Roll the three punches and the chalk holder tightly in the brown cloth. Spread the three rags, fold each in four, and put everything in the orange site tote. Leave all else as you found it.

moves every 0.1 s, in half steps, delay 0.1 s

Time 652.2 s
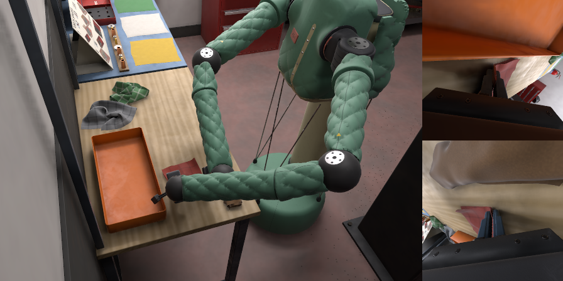C546 R505789466473583549520554418005e507710562 L478788464489576564470436571005e597690410

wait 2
R502498504500500500508 L503498503499500499510
L502498504499500499508e490518505
L502496504e490522505
hold
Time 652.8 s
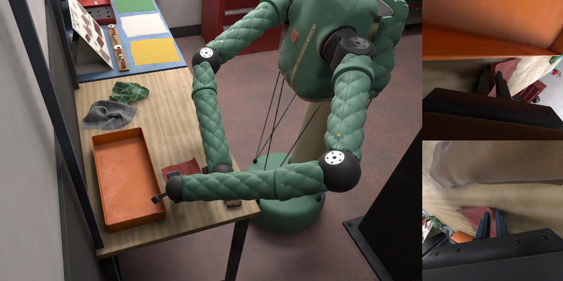C546 R505789466473583549520554418013e507710562 L478788464489577563469437571015e597690410

R503494503
L502494504e495520503
L500492503
R500496503 L501494501
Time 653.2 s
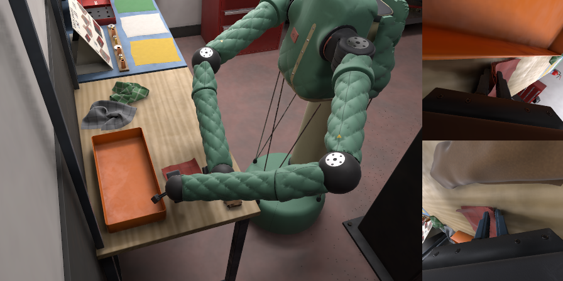C546 R505789466473583549520554418013e506709562 L478788465489577563469437571015e597691410

hold
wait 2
R503496503
hold
hold
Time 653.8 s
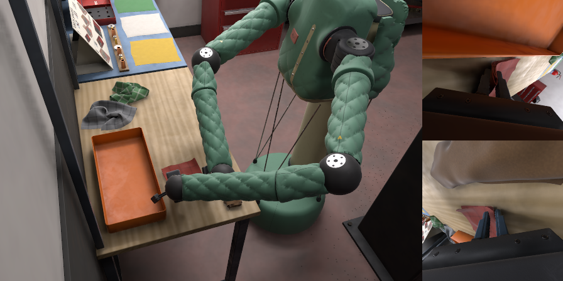C546 R505788466473583549520554418013e506710562 L478788464490577563469437571013e598692410

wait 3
L502494504
hold
hold
L502496504
hold
hold
L501496501
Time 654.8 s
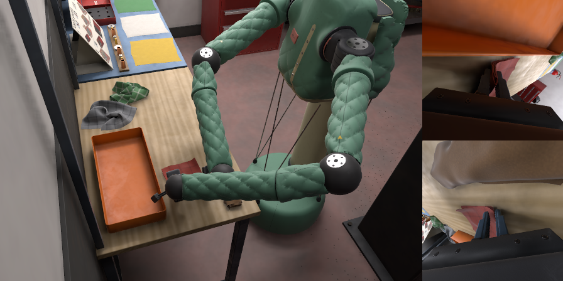C546 R505788466473583549520554418013e506710562 L478788465490577563469437571013e598692410

R503494503499500499500 L501494499e493524505
R504492498496500499500 L503490494e500528503
R507490495494500497500 L505486491e504524501
R508488494493500496500 L505484488e501518501
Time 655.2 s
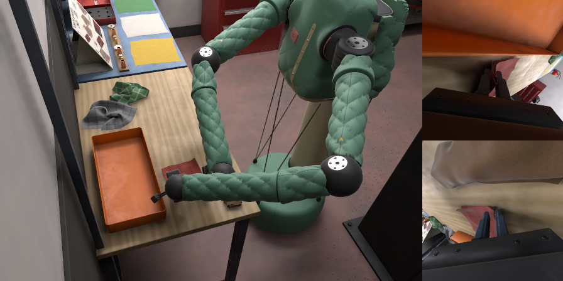C546 R505788466474584547520553417013e506709563 L478787464490577563469437571013e599694410

R508486494491500498500 L505482486501500501500e496508502
R508486494491500498500 L505484486e496504502
R510486492491500498500 L504482487
R508484494490500496500 L504482487
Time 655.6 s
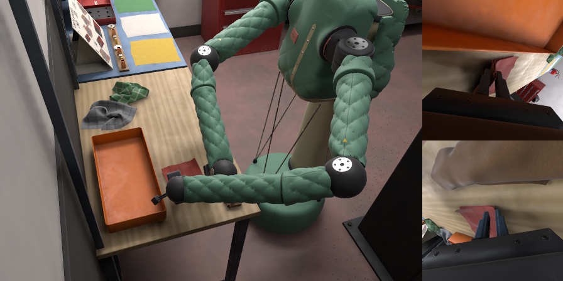C546 R507786464476587542521547415013e505708564 L479784460489576564469436571013e602694409

R508484494490498496500 L504480487
R507484495491498498500 L505482486
R508482497491500498500 L504482487
R507482498491500498500 L505484486
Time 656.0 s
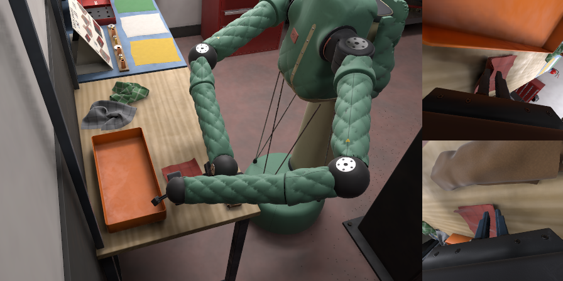C546 R508783462477590536523541412013e503707565 L479781457489576564469436571013e603693408

R505482497491500498500 L505482486
R504482498491498498500 L505484488
R504484498494498497500 L504486490
R503490500496500499500 L504490493
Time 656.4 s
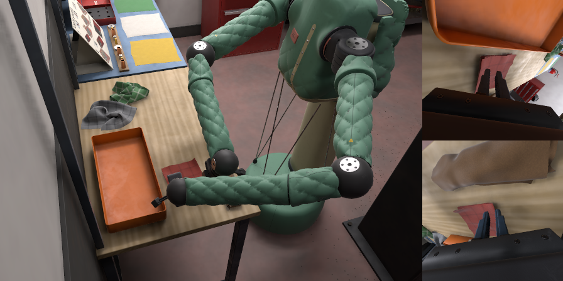C546 R509780461478593531524535410013e501706568 L480778454489576564469436571013e605693408

L503492497
R503496503499500499500 L503494500
hold
hold
